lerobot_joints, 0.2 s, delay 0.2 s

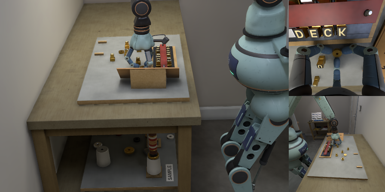R joints -7 36 112 -1 26 -50, 454 56 21, 1 1 -100, 54 84 1, 29, tips 0 -23 132, 19 11 132, -19 11 132. Torso joints 316. Base. Camera 390 1538 722, 4 -87 -49, -100 -2 -4
{"j1.pos": -6.7, "j2.pos": 36.2, "j3.pos": 112.3, "j4.pos": -0.5, "j5.pos": 26.4, "j6.pos": -50.3, "grip.pos": 20, "thumb_x.pos": 0.0, "thumb_y.pos": -22.5, "thumb_z.pos": 132.4, "index_x.pos": 19.4, "index_y.pos": 11.0, "index_z.pos": 132.2, "middle_x.pos": -19.2, "middle_y.pos": 11.1, "middle_z.pos": 132.3, "t1.pos": 315.9, "forward.pos": 0.0, "left.pos": 0.0, "turn_left.pos": 0.0}

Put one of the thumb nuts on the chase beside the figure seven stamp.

{"j1.pos": -6.7, "j2.pos": 36.3, "j3.pos": 112.3, "j4.pos": -0.5, "j5.pos": 26.2, "j6.pos": -50.3, "grip.pos": 13, "thumb_x.pos": 0.0, "thumb_y.pos": -16.5, "thumb_z.pos": 132.4, "index_x.pos": 15.4, "index_y.pos": 9.0, "index_z.pos": 132.2, "middle_x.pos": -15.2, "middle_y.pos": 9.1, "middle_z.pos": 132.3, "t1.pos": 316.0, "forward.pos": 0.1, "left.pos": 0.0, "turn_left.pos": 0.0}
